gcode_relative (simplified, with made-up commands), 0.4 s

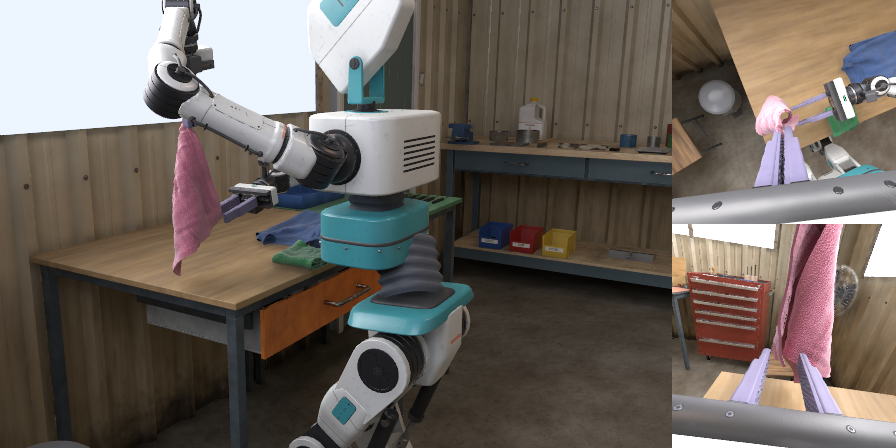R 429 108 961, 0 98 -22, 100 0 0, 42. L 435 193 1202, 15 -21 -97, -22 -96 18, 3. Base. Camera -670 1351 1303, 51 -83 -22, -85 -52 0

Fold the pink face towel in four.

T1 G91 G1 X0.5 Y4.7 Z-0.9
T2 G91 G1 X0.0 Y0.0 Z0.0 A0.0 B0.0 C0.0 S5.2
